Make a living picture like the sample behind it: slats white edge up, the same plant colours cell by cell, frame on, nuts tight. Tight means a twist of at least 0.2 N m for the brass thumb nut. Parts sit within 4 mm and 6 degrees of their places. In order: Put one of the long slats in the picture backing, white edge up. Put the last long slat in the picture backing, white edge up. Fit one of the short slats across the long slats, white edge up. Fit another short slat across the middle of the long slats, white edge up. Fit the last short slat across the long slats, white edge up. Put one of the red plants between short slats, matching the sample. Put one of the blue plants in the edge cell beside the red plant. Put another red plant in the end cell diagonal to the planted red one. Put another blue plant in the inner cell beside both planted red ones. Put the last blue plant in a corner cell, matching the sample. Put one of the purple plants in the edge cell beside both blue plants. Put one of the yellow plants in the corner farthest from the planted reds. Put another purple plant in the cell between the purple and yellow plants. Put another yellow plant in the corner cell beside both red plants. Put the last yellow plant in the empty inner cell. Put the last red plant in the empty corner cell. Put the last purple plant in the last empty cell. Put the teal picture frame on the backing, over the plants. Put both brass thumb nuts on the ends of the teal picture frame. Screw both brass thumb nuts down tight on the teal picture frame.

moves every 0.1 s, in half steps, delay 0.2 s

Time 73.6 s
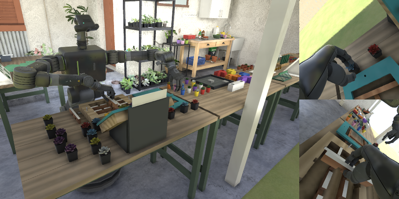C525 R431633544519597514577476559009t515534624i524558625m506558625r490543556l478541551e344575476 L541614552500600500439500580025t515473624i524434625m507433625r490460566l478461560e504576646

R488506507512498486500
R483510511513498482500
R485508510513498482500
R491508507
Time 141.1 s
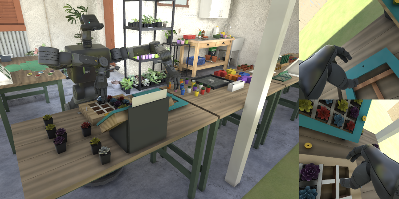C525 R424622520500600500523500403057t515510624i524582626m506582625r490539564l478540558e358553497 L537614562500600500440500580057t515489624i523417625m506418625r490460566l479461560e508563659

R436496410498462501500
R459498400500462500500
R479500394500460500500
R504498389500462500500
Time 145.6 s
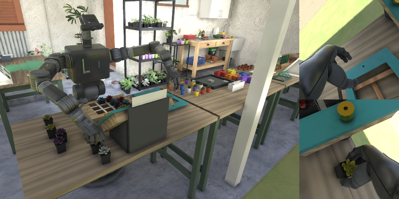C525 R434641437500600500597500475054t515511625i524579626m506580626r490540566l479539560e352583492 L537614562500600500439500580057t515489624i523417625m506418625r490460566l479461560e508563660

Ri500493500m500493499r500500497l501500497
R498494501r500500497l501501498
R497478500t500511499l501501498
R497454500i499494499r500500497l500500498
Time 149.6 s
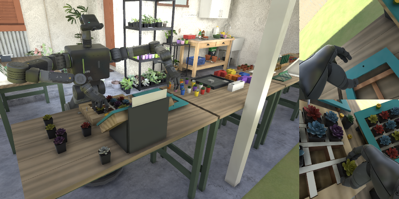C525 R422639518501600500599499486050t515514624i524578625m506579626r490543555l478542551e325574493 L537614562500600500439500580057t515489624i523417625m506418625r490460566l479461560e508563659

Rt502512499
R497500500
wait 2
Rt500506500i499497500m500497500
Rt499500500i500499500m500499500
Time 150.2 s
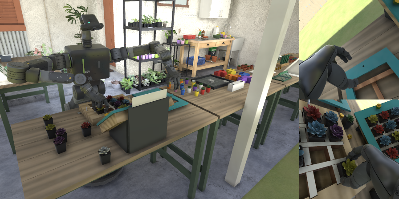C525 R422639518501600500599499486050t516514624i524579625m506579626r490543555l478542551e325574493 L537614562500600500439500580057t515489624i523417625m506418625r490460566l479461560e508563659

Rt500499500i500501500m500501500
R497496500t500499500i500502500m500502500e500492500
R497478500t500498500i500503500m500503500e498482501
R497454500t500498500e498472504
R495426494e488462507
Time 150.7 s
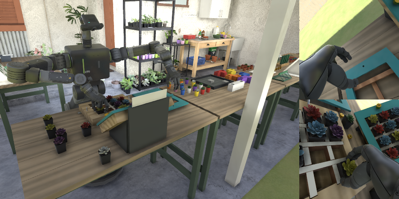C525 R422639518500600500599500486054t515512624i525580625m506581626r490543555l478542551e325574493 L537614562500600500439500580057t515489624i523417625m506418625r490460566l479461560e508563659

R489414480500498500500i500501500r500499504l501498502
R477432449i499501500l501497503
R467460417500498500500t500501500r500498507l500498505
R458484396500498500500r500499504
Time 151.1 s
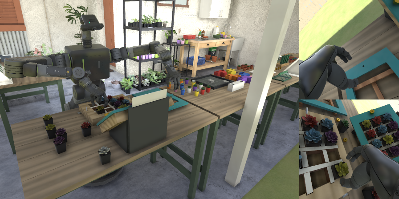C525 R421627516501600500599499487057t515510624i525582625m506583626r490542556l478541551e322567494 L537614562500600500440500580057t515489624i523417625m506418625r490460566l479461560e508563660

R458492393500496500500l500500502
R458498393r500500502l501500502e462510513
R459498394r500499503
R458498396497498500500r500500502
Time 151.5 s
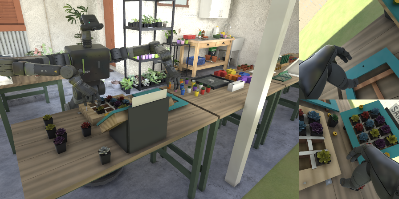C525 R414622497500600500599500488057t515511624i524583625m506583626r490541562l478539556e312568497 L537614562500600500440500580057t515489624i523417625m506418625r490460566l479461560e508563659

R458498396498496501500r500500502l500500502
R458498393
R459498394500498500500
R459500397499498498500e511506494
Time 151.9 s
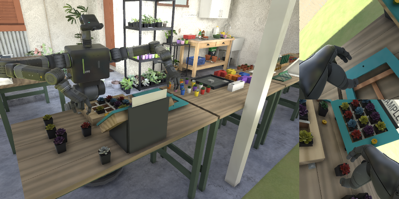C525 R405622473500600500600500491057t515511624i524583625m506583626r490540565l479539559e307571498 L537614562500600500439500580057t515489624i523417625m506418625r490460566l479461560e508563659

R459502397e521504491 Le500502500
R459506397498496501500e531510488
R464514403e542512485
R470532424498498501500e539520484
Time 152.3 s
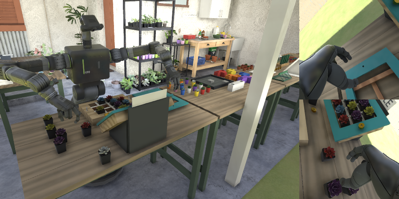C525 R398622454501600500600499491057t515511624i524583625m506583626r490540566l479539559e309572497 L537614562500600500439500580057t515489624i523417625m506418625r490460566l479461560e508564659

R480536449497498500500e527516492
R490524478
R495508494
hold
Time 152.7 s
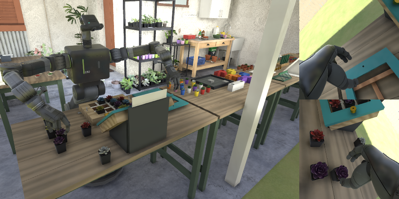C525 R392629438500600500600500494057t515511624i524583625m506583626r490540566l479539559e317576495 L537614562500600500439500580057t515489624i523417625m506418625r490460566l479461560e508563660

hold
hold
hold
hold
R500494503
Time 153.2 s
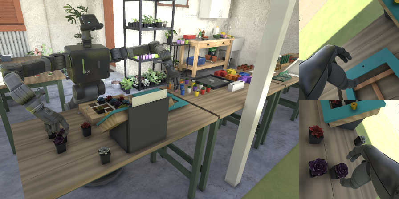C525 R391629437500600499600500494057t515511624i524583625m506583626r490540566l479539559e317576495 L537614562500600500439500580057t515489624i523417625m506418625r490460566l479461560e508563660

hold
hold
hold
R500516500500502500500t500497500i500503500m500503500
R500534500500506500500i500504500
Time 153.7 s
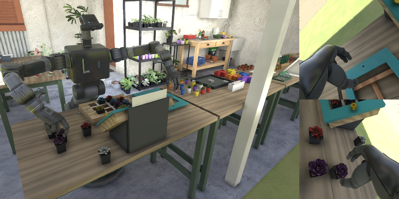C525 R391629437500600499600500494057t515511624i524583625m506583626r490540566l479539559e317576495 L537614562500600500440500580057t515489624i523417625m506418625r490460566l479461560e508563660

R498546501t500497500i500503500
R497546500
R498542501500502500500
R498532501
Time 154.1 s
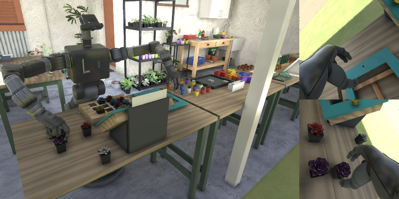C525 R392635437500600500600500491062t515508624i524586626m506586626r490540566l479539559e317578495 L537614562500600500439500580057t515489624i523417625m506418625r490460566l479461560e508563660

R498516501
hold
hold
hold
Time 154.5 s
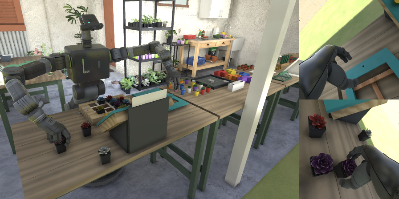C525 R391642437500600500600500491063t515508624i524586626m506586626r490540566l479539559e317581494 L537614562500600500439500580057t515489624i523417625m506418625r490460566l479461560e508563660

Rt500505500i500495500m500495500
hold
Rt500505500m500495500
Rt500504500i500495500m500494500
Rt500499500i500495500
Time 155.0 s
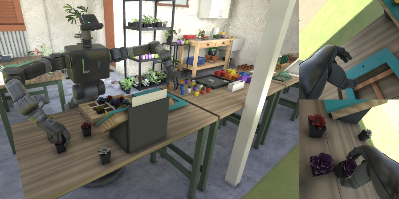C525 R391642437500600500600500491055t515512625i524582626m506582626r490540566l479539559e317581494 L537614562500600500439500580057t515489624i523417625m506418625r490460566l479461560e508563660

Ri500499500m500500499
Rt500505500m500499499
Rt500511499i500499500m500498499r500500498l500501498
Rt500514498i499496499m500495499r500500497l501500497
Rt500511499i499494499m500494499l501500497
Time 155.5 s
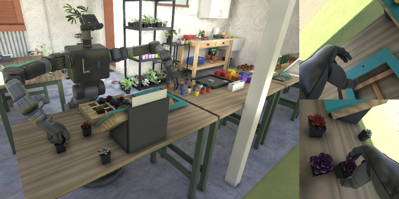C525 R391642437500600500600500491052t515513625i524580626m506579625r490540565l479539559e317581494 L537614562500600500439500580057t515489624i523417625m506418625r490460566l479461560e508563660

Rt501511499i499492499m500492499r500500497l501501498
R500494503r500500497l500500498
R500476503i499494500l500500498
R498454501t500512499m501494499r500500497l500500498
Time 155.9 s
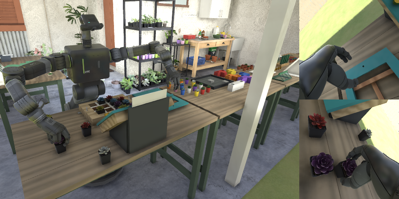C525 R391642437500600500600500491050t515513624i524579625m506579625r490540562l479540556e317581494 L537614562500600500439500580057t515489624i523417625m506418625r490460566l479461560e508563660

R500424500e497468500
R503404507r500501497l500501498e496460501
R514400530e488460504
R525414557e479466509
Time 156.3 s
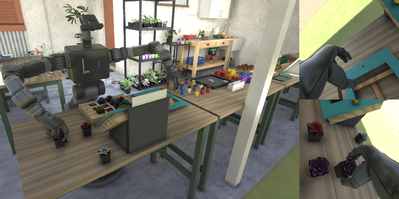C525 R391631437500600500600500490051t515513624i524579626m506578625r491540559l479540553e317578495 L537614562500600500439500580057t515489624i523417625m506418625r490460566l479461560e508563660

R536442584500502500500r499501499l500501499e473474511
R543466599e478476510
R548486605
R548494605r500501499l500501499
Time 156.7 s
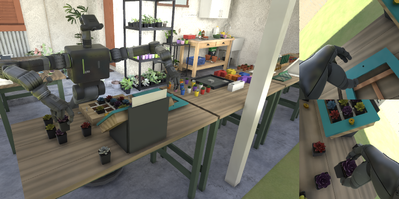C525 R397617449500600499599500490051t515513624i524579626m506578625r490541557l478541552e312571496 L537614562500600500439500580057t515489624i523417625m506418625r490460566l479461560e508564660

R547500603503502500500
R550496604
R548496605e515482496
R548498605e519478495
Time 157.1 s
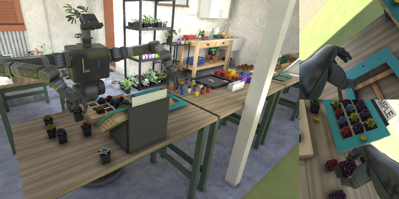C525 R407616470500600500599500489051t515513624i524579626m506578625r490542556l478542551e310568498 L537614562500600500439500580057t515489624i523417625m506418625r490460566l479461560e508563659

R546498606e529478492
R548496605502502499500e537478491
R547496603
R548498605
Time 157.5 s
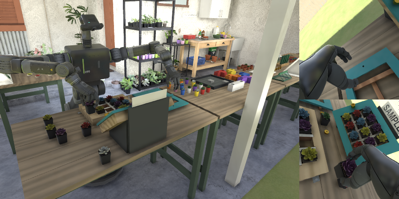C525 R417616491500600500599500489051t515513624i524579626m506578625r490542556l478542551e314565497 L537614562500600500439500580057t515489624i523417625m506418625r490460566l479461560e508563659

R546500606
R547504603500502500500
R544514600e582480493
R540528591e584488497
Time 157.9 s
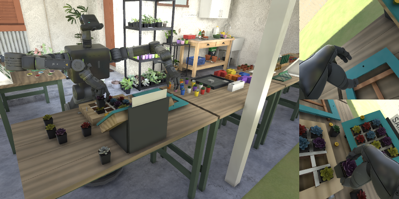C525 R428616515500600500599500487051t515513624i524579626m506578625r490542556l478542551e329560494 L537614562500600500439500580057t515489624i523417625m506418625r490460566l479461560e508563659

R525544560
R509552524
R500534503
hold
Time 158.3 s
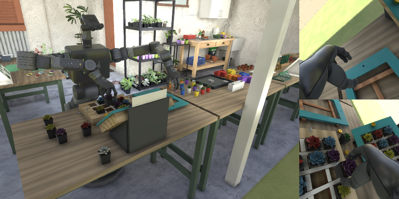C525 R434624527500600500599500487051t515513624i524579626m506578625r490542556l478542551e341560493 L538614562500600500439500580057t515489624i523417625m506418625r490460566l479461560e508564659

hold
hold
hold
R497498500
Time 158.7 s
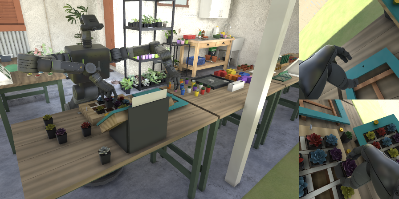C525 R434626527500600500599500487051t515513624i524579626m506578625r490542556l478542551e342562493 L537614562500600500440500580057t515489624i523417625m506418625r490460566l479461560e508564659

hold
R494500499
R494500499
hold
Rt501512499m500494499
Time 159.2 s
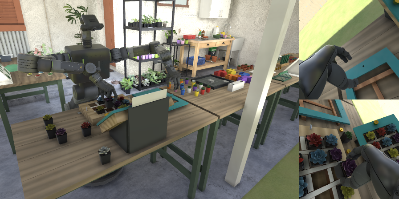C525 R434626527500600500599500487051t515513624i524579626m506578625r490542556l478542551e341562493 L537614562500600500439500580057t515489624i523417625m506418625r490460566l479461560e508564660

hold
hold
R497514500500502500500
R499532498
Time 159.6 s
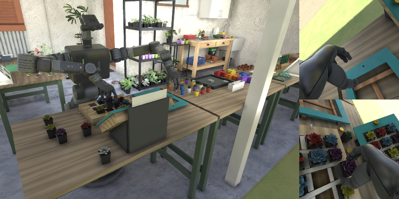C525 R434626527500600500599500487051t516513624i524579626m506578626r490542556l478542551e341562493 L537614562500600500439500580057t515489624i523417625m506418625r490460566l479461560e508564660

R497546500
R497548500
R497540500e509522498
R497530500
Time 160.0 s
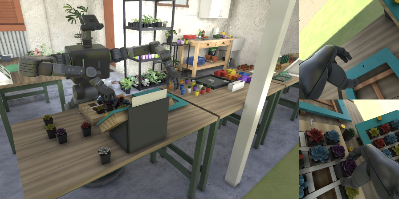C525 R434633527500600500599500486051t516513624i524579626m506579626r490542556l478542551e342566492 L537614562500600500439500580057t515489624i523417625m506418625r490460566l479461560e508564660

R498516501
R497506502
hold
hold
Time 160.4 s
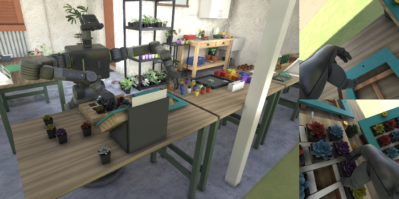C525 R434639527500600500599500486051t516513624i524579626m506578626r490542556l478542551e343570492 L537614562500600500439500580057t515489624i523417625m506418625r490460566l479461560e508563660

R497498500t500506500i500497500m500497500
Rt500499500i500499500m500499500
Ri500501500m500501500
R497494500t500499500i500502500m500502500
R497476500t500499500i500503500m500503500
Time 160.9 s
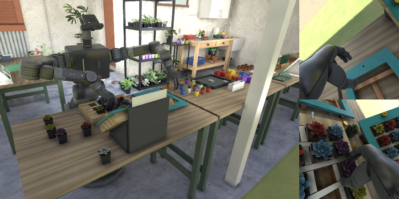C525 R434639527500600500599500486052t515512625i524580626m506579626r490542556l478542551e343570492 L537614562500600500439500580057t515489624i523417625m506418625r490460566l479461560e508563660

R497452500500496500500t500498500i500503500
R493426498499486498500m500502500
R487416493500476500500t500499500i500501500r500498503l500500502
R467434478500466500500t500501500r500498506l501498505
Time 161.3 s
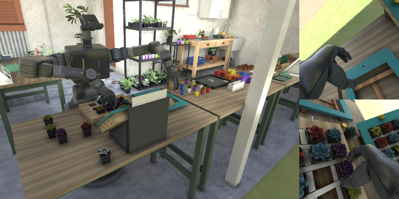C525 R434631527500600500599500490058t515510625i524583626m506582626r490542556l478542551e341565492 L537614562500600500440500580057t515489624i523417625m506418625r490460566l479461560e508563660

R449460462500462500500r500498506l501496505
R433482451500460500500r500500503l500499504
R428490445500458500500r500500502l500500503e413522510
R424496446500458500500r500500502l500500503e422526514
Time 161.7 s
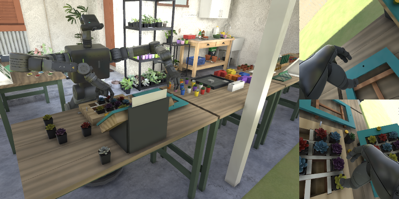C525 R427622522500600500599500511058t515510625i524583626m506583626r490540562l479539556e331561493 L537614562500600500440500580057t515489624i523417625m506418625r490460566l479461560e508563660

R422498444500458500500
R422498444500458500500r500500502
R421500443500458500500r500500502
R421500443500458500500
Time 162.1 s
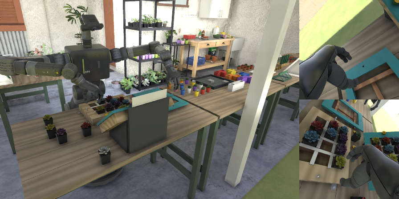C525 R410621509500600500591500542057t515511625i524583626m506583626r490540564l478539559e311568497 L537614562500600500439500580057t515489624i523417625m506418625r490460566l479461560e508564660

R421498443498458501500
R421498443498458501500e478504510
R421498443498458501500
R424498443498458501500
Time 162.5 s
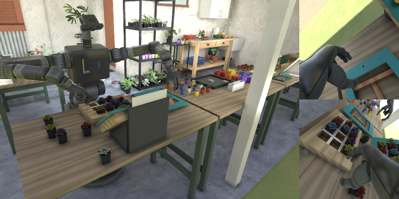C525 R394621497501600500575499566057t515511625i524583626m506583626r490540566l478539559e304572500 L537614562500600500439500580057t515489624i523417625m506418625r490460566l479461560e508563659

R424500443498458501500
R422500444498460501500
R421500443498460501500
R421500443500458503500e507498497
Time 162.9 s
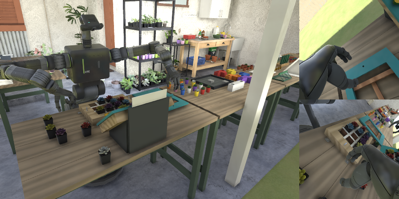C525 R379621485501600500554499584057t515511625i524583626m506583626r490540566l478539559e302573501 L537614562500600500439500580057t515489624i523417625m506418625r490460566l479461560e508563659

R424500443500458503500e515492493
R427502443498458501500
R430504448497460502500
R445510460497466502500
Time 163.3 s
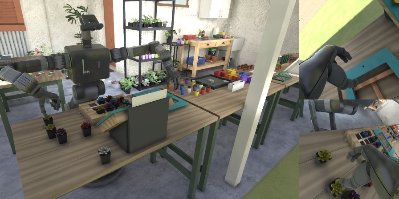C525 R365621475501600501531499595057t515511625i524583626m506583626r490540566l478539559e303573500 L537614562500600500440500580057t515489624i523417625m506418625r490460566l479461560e508564659

R462512472497472502500
R480510485
R492502496500494503500
R498498501
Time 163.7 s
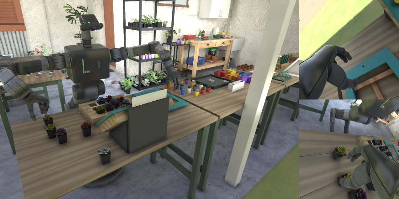C525 R355624467501600500509500600057t515511625i524583626m506583626r490540566l478539559e306574499 L537614562500600500439500580057t515489624i523417625m506418625r490460566l479461560e508563659

hold
hold
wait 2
R502498503
hold
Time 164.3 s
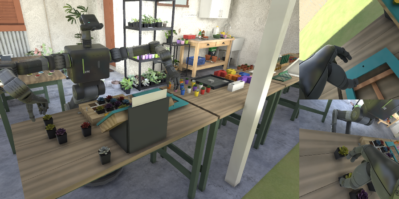C525 R354624467500600501509499600057t515511625i524583626m506583626r490540566l478539559e306574499 L537614562500600500439500580057t515489624i523417625m506418625r490460566l479461560e508563659

hold
hold
B499501500
B492505500
B479513500
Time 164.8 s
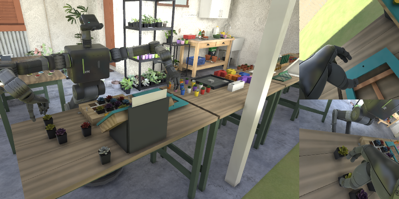C525 R355624468500600500509500600057t515511625i524583626m506583626r490540566l478539559e307574499 L537614562500600500439500580057t515489624i523417625m506418625r490460566l479461560e508563660

B466520500
R498490514497500500500 B459524500
B462523500
B471518500
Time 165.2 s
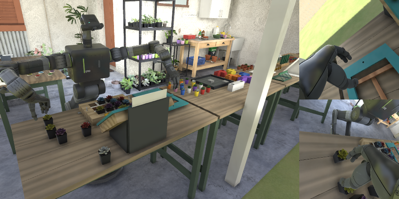C525 R354624478500600501509499600057t515511625i524583626m506583626r490540566l478539559e304574513 L536614573500600500440500580057t515489624i523417625m506418625r490460566l479461560e506564675

B487508500
hold
hold
hold
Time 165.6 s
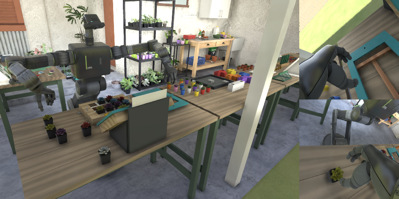C525 R352623493500600499509501600057t515511625i524583626m506583626r490540566l478539559e304574522 L535613588500600499439501580057t515489624i523417625m506418625r490460566l479461560e505563683

hold
hold
hold
R500498500
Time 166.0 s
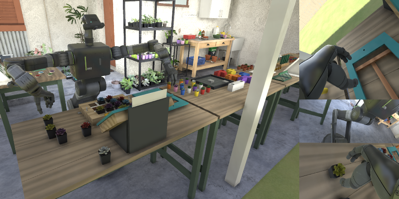C525 R352624489500600500509500600057t515511625i524583626m506583626r490540566l478539559e304574521 L535614584500600500440500580057t515489624i523417625m506418625r490460566l479461560e505563682

hold
hold
hold
R500520503500502500500t500497500i500503500m501504500
